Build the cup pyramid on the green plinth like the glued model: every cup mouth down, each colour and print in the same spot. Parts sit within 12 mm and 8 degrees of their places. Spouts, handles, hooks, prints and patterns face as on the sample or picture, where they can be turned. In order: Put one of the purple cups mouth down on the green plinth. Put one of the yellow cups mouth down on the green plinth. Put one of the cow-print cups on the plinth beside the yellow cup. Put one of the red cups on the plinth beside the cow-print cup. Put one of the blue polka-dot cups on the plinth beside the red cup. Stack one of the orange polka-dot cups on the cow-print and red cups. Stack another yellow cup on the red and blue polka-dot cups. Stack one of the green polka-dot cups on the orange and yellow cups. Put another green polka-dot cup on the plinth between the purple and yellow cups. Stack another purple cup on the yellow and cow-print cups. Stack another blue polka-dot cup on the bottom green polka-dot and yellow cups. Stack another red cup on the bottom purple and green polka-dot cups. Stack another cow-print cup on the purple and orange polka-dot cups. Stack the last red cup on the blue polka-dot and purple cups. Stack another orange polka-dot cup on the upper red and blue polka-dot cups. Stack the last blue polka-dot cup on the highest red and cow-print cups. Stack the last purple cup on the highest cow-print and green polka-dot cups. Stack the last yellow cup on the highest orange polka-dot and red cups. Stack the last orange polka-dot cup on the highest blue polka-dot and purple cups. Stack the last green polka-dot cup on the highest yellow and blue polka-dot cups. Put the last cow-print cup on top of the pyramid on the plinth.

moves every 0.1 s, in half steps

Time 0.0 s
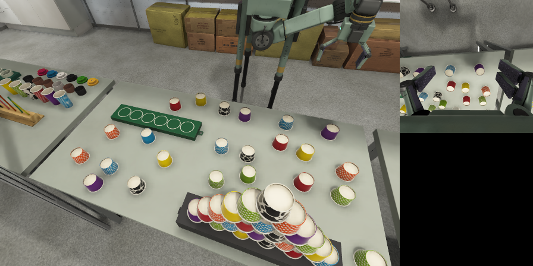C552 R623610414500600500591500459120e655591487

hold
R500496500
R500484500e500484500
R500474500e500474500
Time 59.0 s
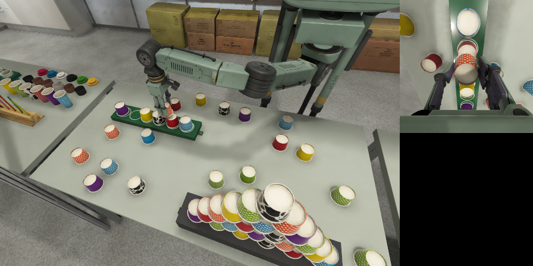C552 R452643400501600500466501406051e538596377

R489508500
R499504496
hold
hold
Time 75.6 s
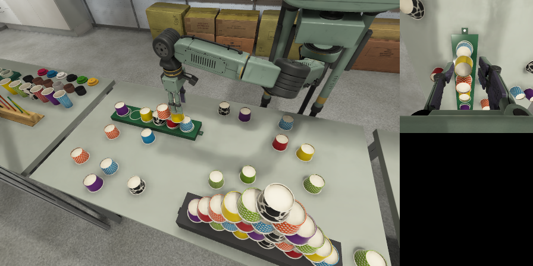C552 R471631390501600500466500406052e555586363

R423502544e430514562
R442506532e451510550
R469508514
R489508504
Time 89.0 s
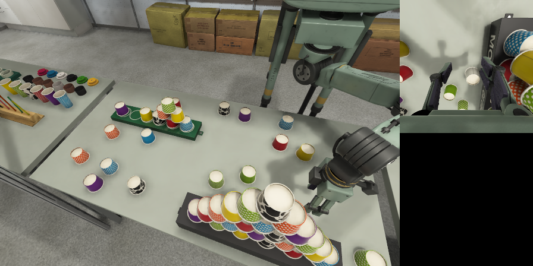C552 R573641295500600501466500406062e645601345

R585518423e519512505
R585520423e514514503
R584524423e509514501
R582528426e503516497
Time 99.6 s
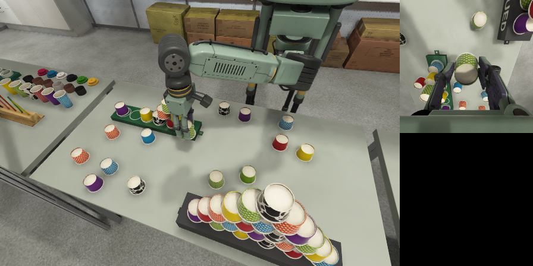C552 R482617348500600500466500406051e565585368

B499499500
hold
B498497500
B498495500
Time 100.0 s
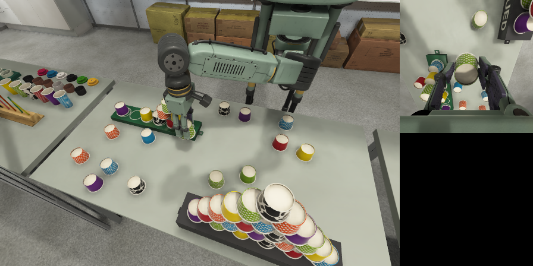C552 R481617348500600500466500406051e564585368

B497494500
B496493500
B496492499
B496491500
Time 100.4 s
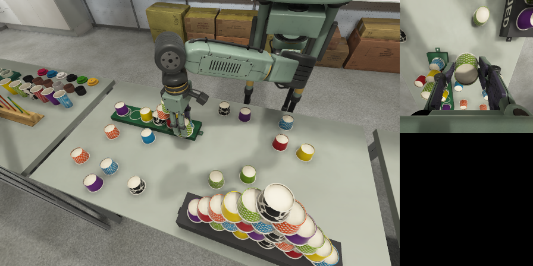C552 R479616351500600500466500406051e562585371

B496491500
B495490500
B495490500
B495490500
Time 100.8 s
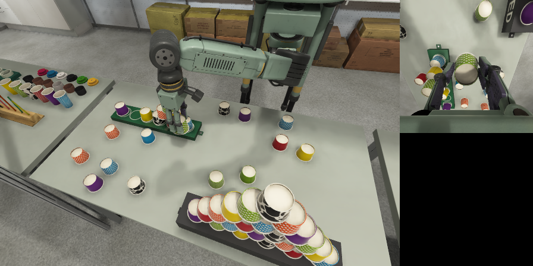C552 R476617354500600500466500406051e559585374

B495491500
B495492500
B496493500
B497493499
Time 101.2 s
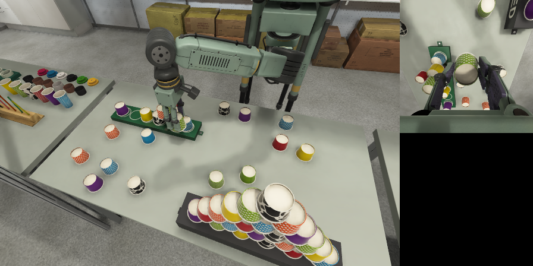C552 R473616357500600500466500406051e556585377

B497494499
B498495500
hold
B499498500
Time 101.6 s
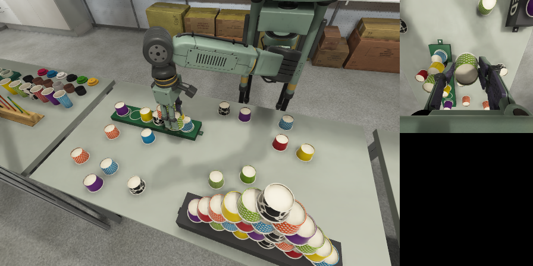C552 R472617358500600500466500406051e555585378

hold
B499498500
B499498500
B498496500
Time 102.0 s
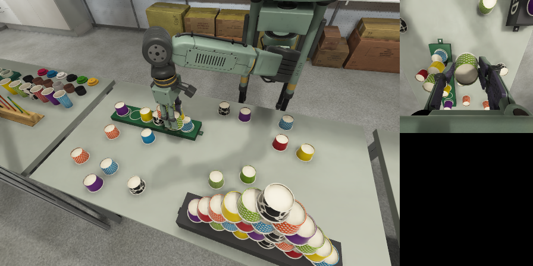C552 R471617359500600500466500406051e554585379

B497494500
B496493500
B496492500
B496491500
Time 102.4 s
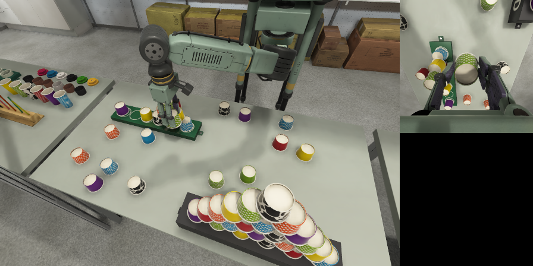C552 R469617362500600500466500406051e552585381

B495490500
B495491500
B495491500
B495491500
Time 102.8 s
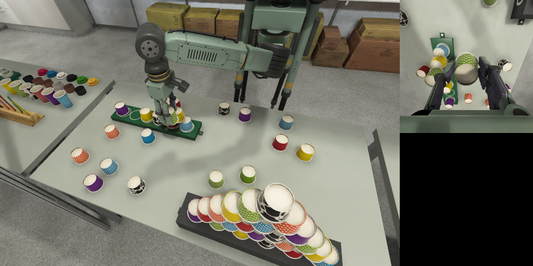C552 R466616364500600500466500406051e549585384

B495490500
B496491500
B496492500
B497493500
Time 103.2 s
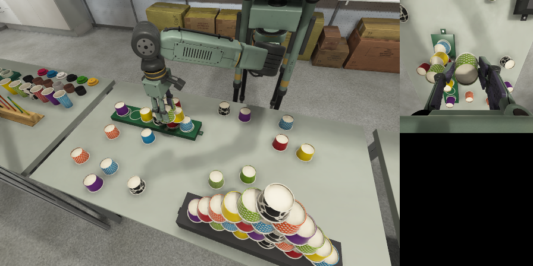C552 R463617368500600500466500406051e546585387

B497494500
B498496500
B498497500
hold
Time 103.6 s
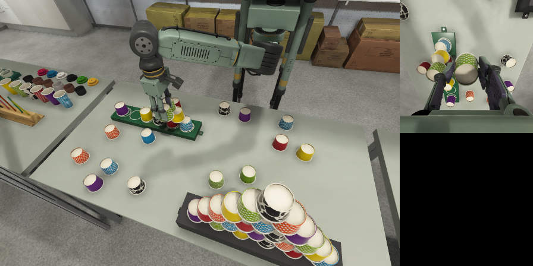C552 R462617369500600500466500406051e545585389

hold
B500499499
B499497500
B498495500
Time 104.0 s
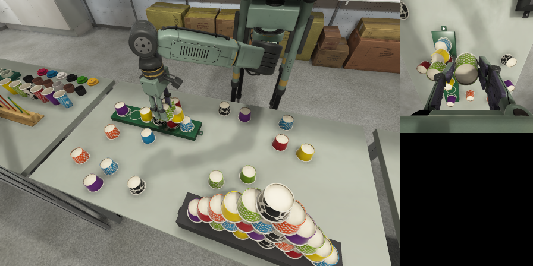C552 R461617369500600500466500406051e544585389

B497494500
B496493500
B496492500
B495491500
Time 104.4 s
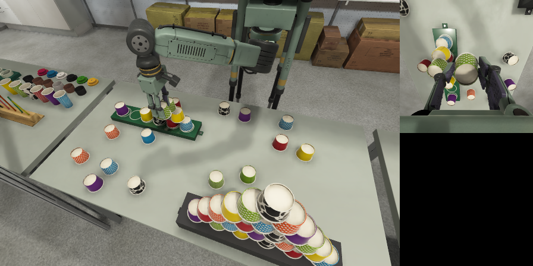C552 R459617372500600500466500406051e542585391

B495491499
B495491500
B495491500
B495490500
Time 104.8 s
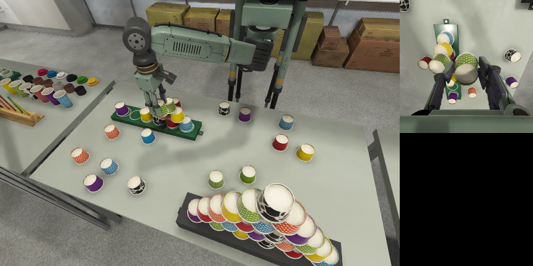C552 R456617375500600500466500406051e539585395

B496490500
B496491500
B496493500
B496494500
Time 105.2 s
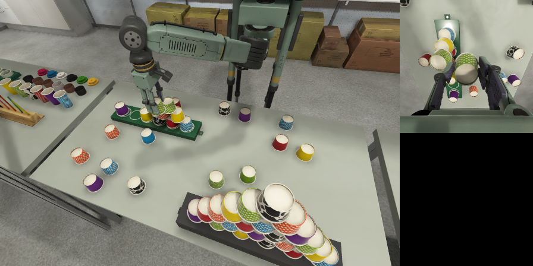C552 R453617378500600500466500406051e536585398

B497494500
B498495500
hold
B499499500
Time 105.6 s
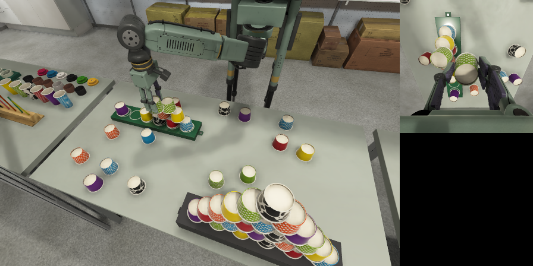C552 R452617379500600500466500406051e535585399

hold
B499498500
B499497500
B498495500
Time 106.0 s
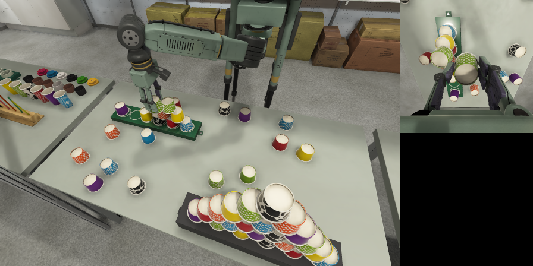C552 R451617380500600500466500406051e534585400

B497494500
B496493500
B496492500
B496491500
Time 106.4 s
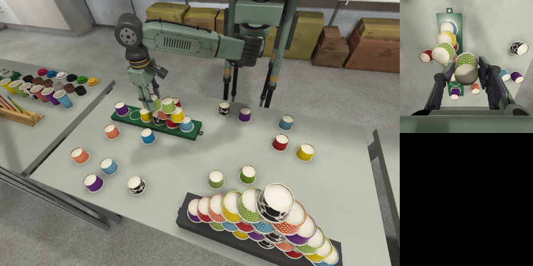C552 R449617382500600500466500406051e532585402

B496491499
B495491499
B495490500
B495490500
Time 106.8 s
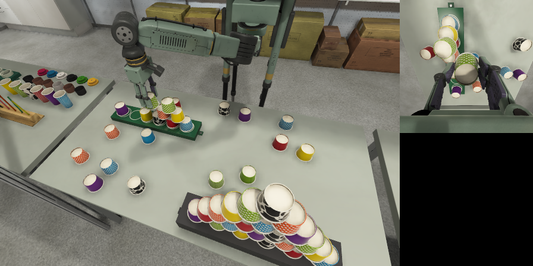C552 R446617386500600500465500406051e529585405

B495491500
B495492500
B496492500
B497493500
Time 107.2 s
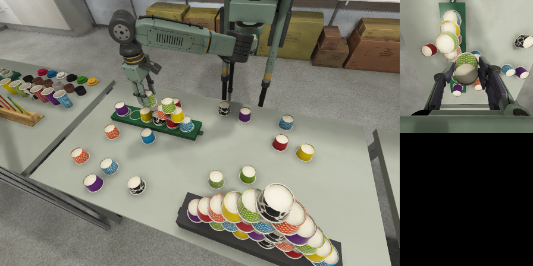C552 R443616389500600500465500406051e526585408

B497494500
B498495500
B498497500
hold
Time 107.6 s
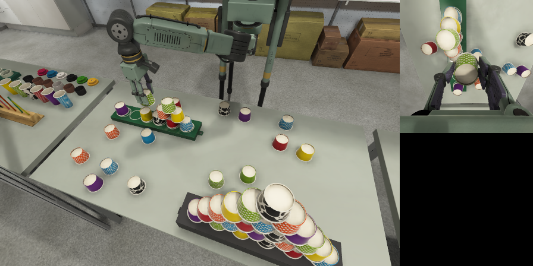C552 R441617390500600500465500406051e524585410

B499499500
hold
B499497500
B498496500
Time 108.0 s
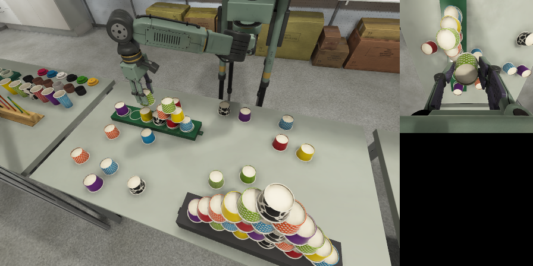C552 R441617391500600500465500406051e524585410

B497494500
B497493500
B496492500
B496492500
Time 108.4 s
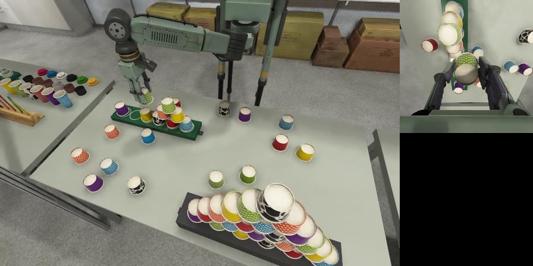C552 R439617393500600500465500406051e522585412

B495491500
B495490500
B495490500
B496491499
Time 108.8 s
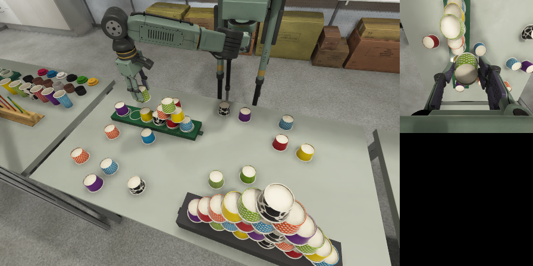C552 R435617396500600500465500406051e519585416

B496491499
B495491500
B495492500
B496493500
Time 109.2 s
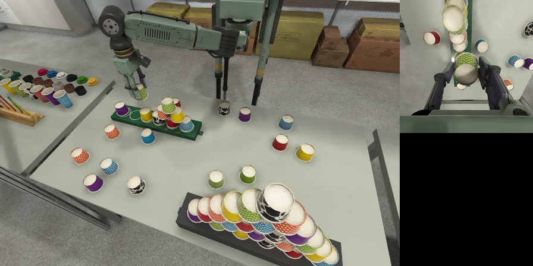C552 R433616400500600500465500406051e516585419

B498494500
B498495500
hold
B499499500
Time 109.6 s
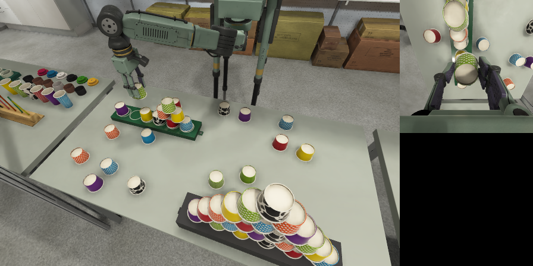C552 R431617401500600500465500406051e514585420

B499499500
B499498500
B498496500
B497494500
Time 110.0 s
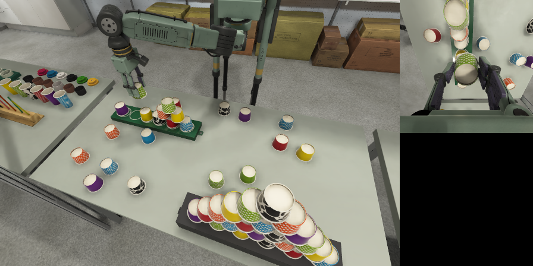C552 R431617402500600500465500406051e514585421

B496492500
B496492500
B496491500
B496491500
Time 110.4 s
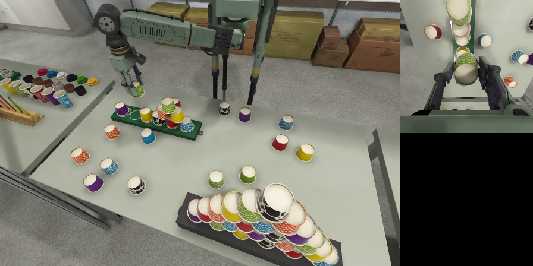C552 R428617404500600500465500406051e511585423

B495491500
B496492500
B497493500
B498495500
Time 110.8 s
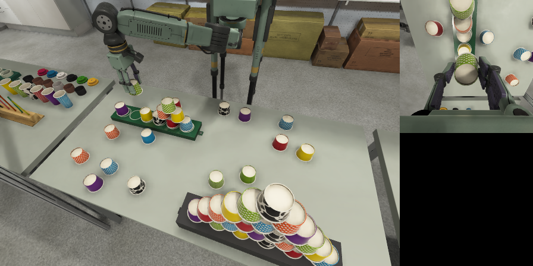C552 R426616407500600500465500406051e509585426

hold
hold
hold
hold
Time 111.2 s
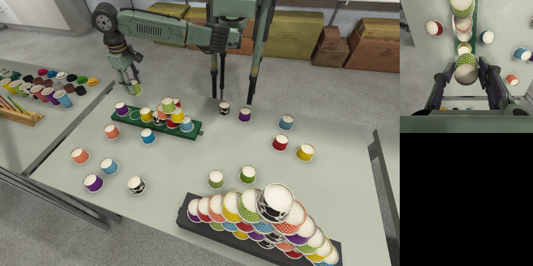C552 R425617407500600500465500406051e508585427

hold
R490518506
R478538511
R465560516
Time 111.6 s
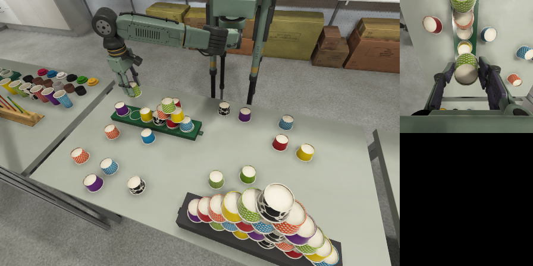C552 R423620408500600500465500406051e507587426

R462572517
R458582519e474534495
R459588521e477534496
R464590519500498500500e481538495
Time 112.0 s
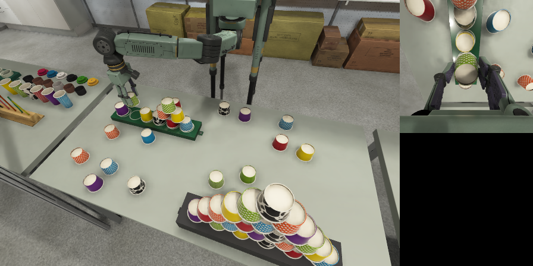C552 R415636412501600500465500406051e502594425

R472588516e486542493
R480580510e493538492
R490568508
R495542504
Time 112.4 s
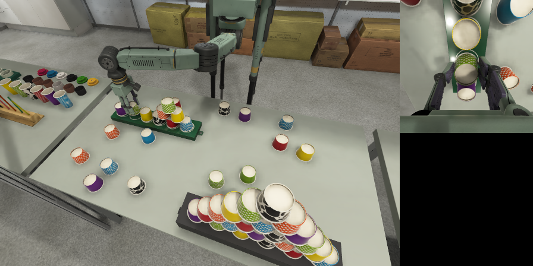C552 R410654415501600500466500406051e499602424

R500520500
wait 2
R500500500
hold
R500502500
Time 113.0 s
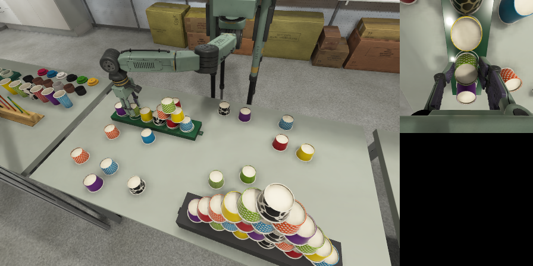C552 R410656415501600500466500406051e500603423

R500510500
R501518497
R501518497
R499510498500500500511
